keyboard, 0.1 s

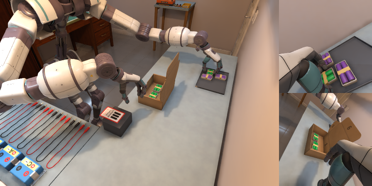R -37 590 644, 13 98 -16, 78 0 62, 60, tips 21 18 153, 29 99 155, 6 99 155. L 519 706 1056, 1 100 -1, -91 2 41, 54, tips 21 -21 153, 30 -96 154, 6 -95 154. Base. Camera 1582, -1 66 75, 100 1 0

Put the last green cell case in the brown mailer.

R> x1 L> x12 index 0 3 0 middle 0 -1 0
